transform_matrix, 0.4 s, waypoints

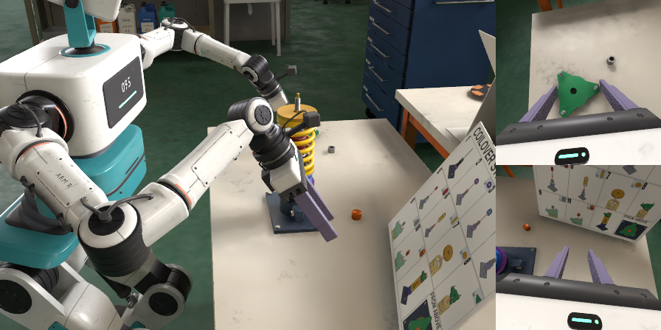R 582 -169 122, 54 8 -84, 13 -99 -1, 48. L 498 469 19, 54 13 -83, 24 -97 0, 105. Base. Camera 574 -985 670, -15 87 -46, 99 16 -2
right matrix: 0.833 0.133 0.537 0.582 0.107 -0.991 0.079 -0.169 0.543 -0.008 -0.840 0.122; gripper: 0.048
left matrix: 0.805 0.240 0.543 0.498 0.199 -0.971 0.134 0.469 0.559 0.000 -0.829 0.019; gripper: 0.105
base: 0.000 0.000 0.000

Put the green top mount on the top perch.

left matrix: 0.822 0.140 0.552 0.473 0.118 -0.990 0.076 0.389 0.557 0.003 -0.831 0.124; gripper: 0.095
